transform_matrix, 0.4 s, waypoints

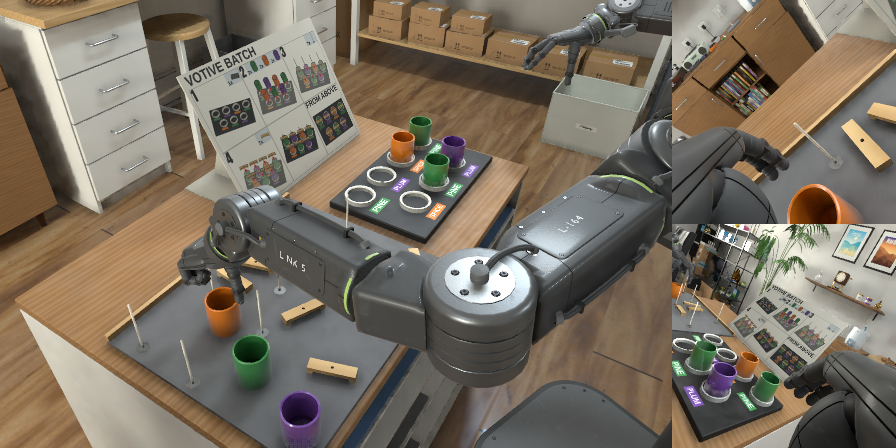R 520 -255 187, -3 44 -90, 59 73 34, 81, tips 13 -10 103, 18 89 104, 3 90 105, -11 90 102, -24 88 86. L 431 614 98, 0 0 -100, -93 -36 0, 70, tips 12 2 105, 20 -81 106, 5 -80 106, -8 -34 55, -18 -33 50. Base. Camera -129 807 662, 63 -46 -62, -59 -81 1
right matrix: -0.806 0.591 -0.031 0.520 0.520 0.732 0.440 -0.255 0.283 0.339 -0.897 0.187; gripper: 0.081; thumb: 0.013 -0.010 0.103; index: 0.018 0.089 0.104; middle: 0.003 0.090 0.105; ring: -0.011 0.090 0.102; little: -0.024 0.088 0.086
left matrix: 0.356 -0.934 0.000 0.431 -0.934 -0.356 -0.003 0.614 0.003 0.001 -1.000 0.098; gripper: 0.070; thumb: 0.012 0.002 0.105; index: 0.020 -0.081 0.106; middle: 0.005 -0.080 0.106; ring: -0.008 -0.034 0.055; little: -0.018 -0.033 0.050
base: 0.000 0.000 0.000

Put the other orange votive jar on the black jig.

right matrix: -0.806 0.591 -0.031 0.520 0.519 0.732 0.441 -0.256 0.283 0.339 -0.897 0.187
left matrix: 0.358 -0.934 0.001 0.431 -0.934 -0.358 0.001 0.614 -0.001 -0.001 -1.000 0.091; thumb: 0.012 0.003 0.105; middle: 0.005 -0.081 0.106; ring: -0.008 -0.033 0.055
